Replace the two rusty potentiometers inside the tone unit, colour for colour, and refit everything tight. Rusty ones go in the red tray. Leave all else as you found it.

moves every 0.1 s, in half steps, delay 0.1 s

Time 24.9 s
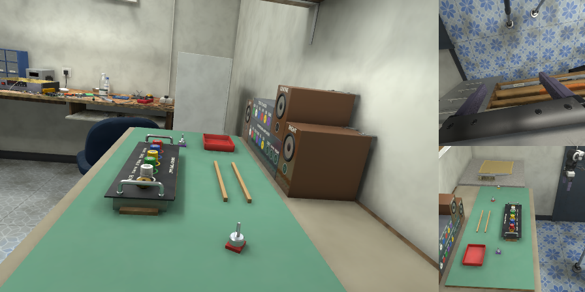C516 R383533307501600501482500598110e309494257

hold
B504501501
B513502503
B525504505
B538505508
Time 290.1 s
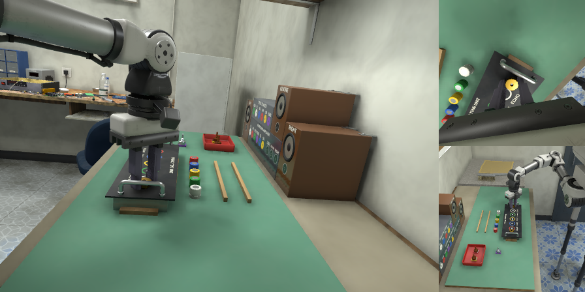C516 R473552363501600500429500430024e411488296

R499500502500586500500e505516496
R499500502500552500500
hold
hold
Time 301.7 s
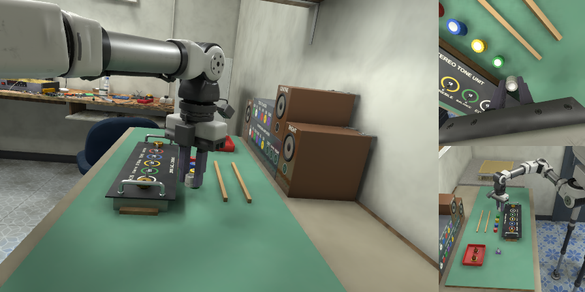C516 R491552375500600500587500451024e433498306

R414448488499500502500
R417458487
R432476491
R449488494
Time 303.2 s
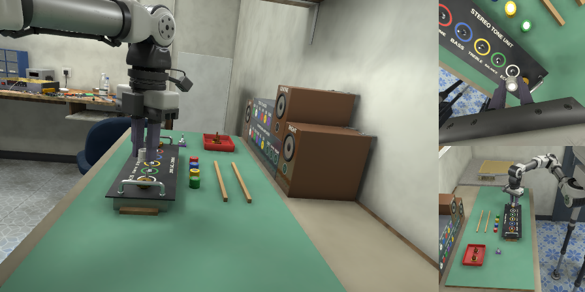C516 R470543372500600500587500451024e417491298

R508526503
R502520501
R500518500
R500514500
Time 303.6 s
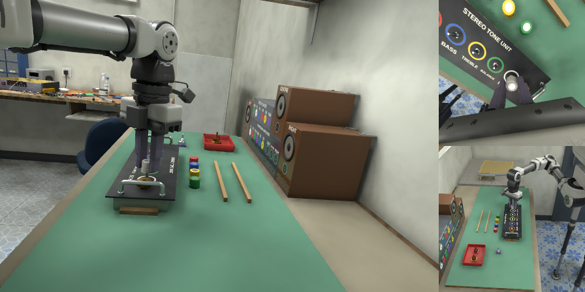C516 R471548372500600500587500451024e419494298

R502516501
R503516500
R503518500
R503522500
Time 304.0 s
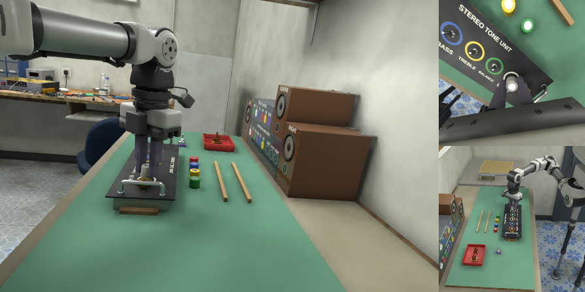C516 R471550372500600500587500451023e420495298

R502528501
R502530501500500500500
R503532500
hold
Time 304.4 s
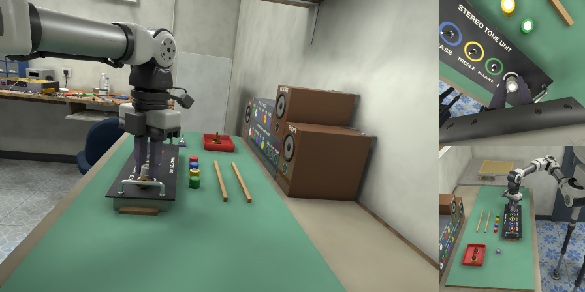C516 R471551372501600500587499450023e420495297

hold
hold
R502518501
R500506500
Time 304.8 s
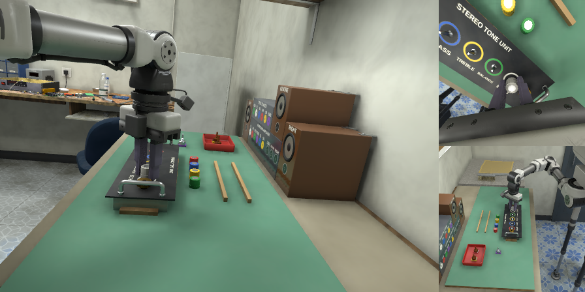C516 R471552372500600500587500451023e420496297

R500498500
R501492498
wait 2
R500490500500500500512
hold
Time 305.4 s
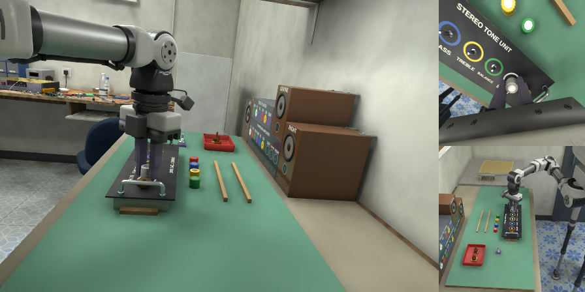C516 R471552372500600500587500451023e419495297

hold
R500492500
hold
R500496500
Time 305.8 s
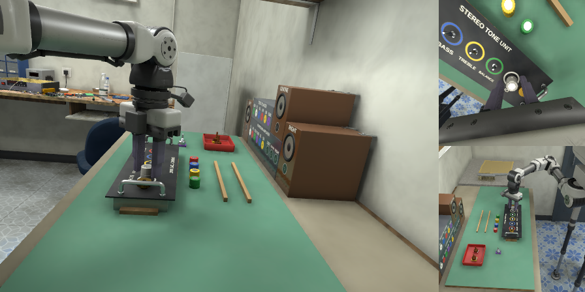C516 R471550372500600500587500451035e419495297

R500484500
R500470500
R503464502
R524480515
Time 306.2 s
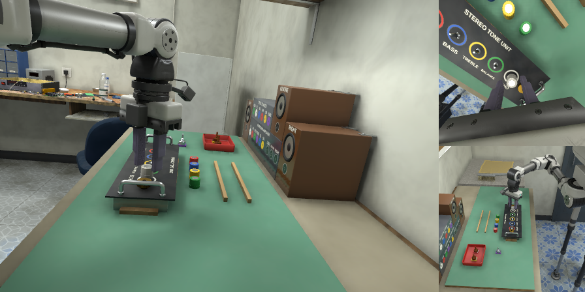C516 R472546373500600500587500451035e419493298

R548502529
R564518538
R569524542
R564526541
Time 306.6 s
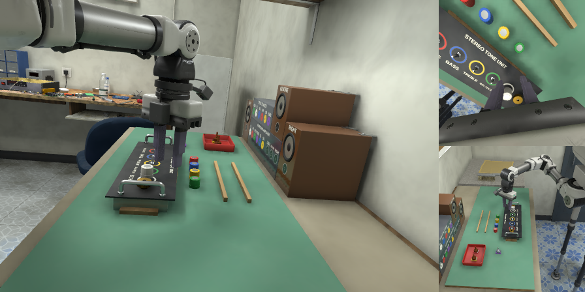C516 R482546379500600500587500451035e427492303

R558526536
R545524527
R531520519
R516512509
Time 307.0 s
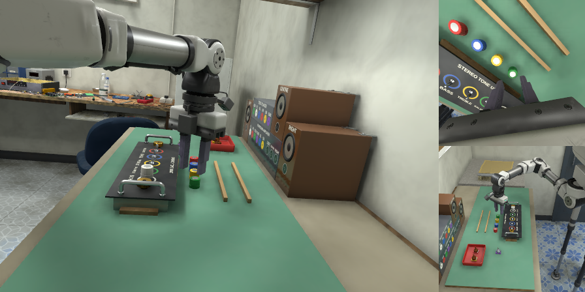C516 R493552386500600500587500451035e438495312

hold
hold
hold
hold
hold
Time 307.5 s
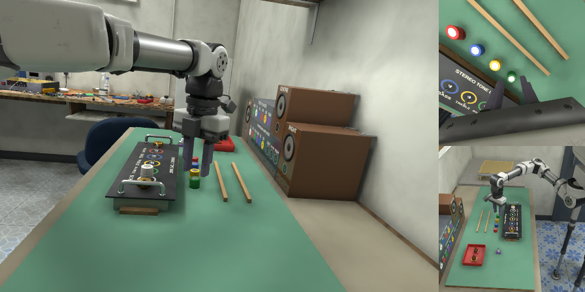C516 R494553387500600500587500451035e440495313

hold
R499512502
R500522503
R500528503
R500528500
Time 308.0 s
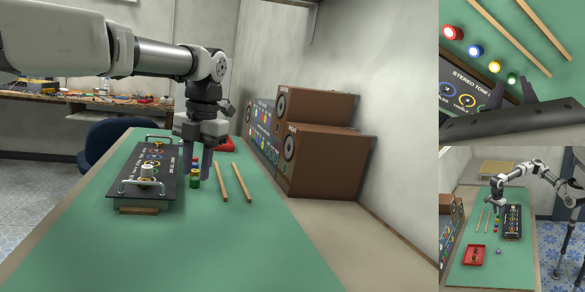C516 R494556387500600500587500451035e440496313

R500524500
R500516500
R500508500
hold
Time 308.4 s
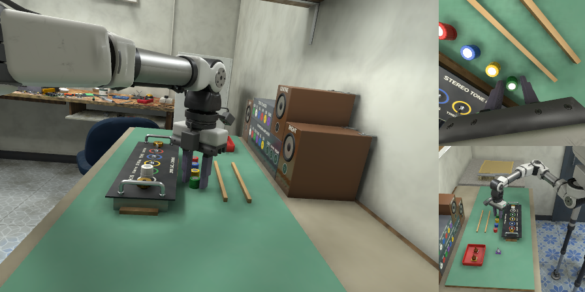C516 R494560387500600500587500451035e441499313

hold
R500500500500500500465
hold
hold
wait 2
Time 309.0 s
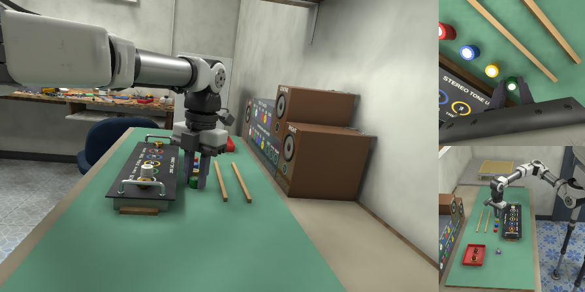C516 R494560387500600500587500451024e441499313

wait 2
R500494500
R498484499
R488468499
R472454497
